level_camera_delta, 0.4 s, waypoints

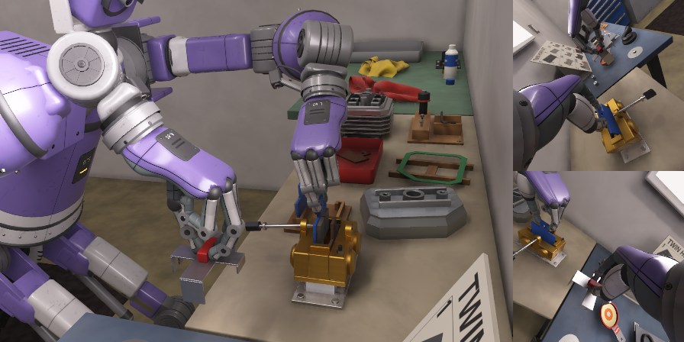R -74 282 498, 0 100 0, 95 0 -32, 7, tips 15 36 124, 23 58 125, 6 58 125, -10 43 56. L 67 306 646, 12 99 -5, 33 1 95, 9, tips 15 -30 124, 15 -64 125, 7 -46 62, -10 -43 56. Base. Camera 431, -3 37 93, 100 7 0

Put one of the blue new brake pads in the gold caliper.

R500499500500501500493t500513495i499494498m499492496r500499501 L499510500500500500491t502483494i503517495m500500500r500500500 B500500500
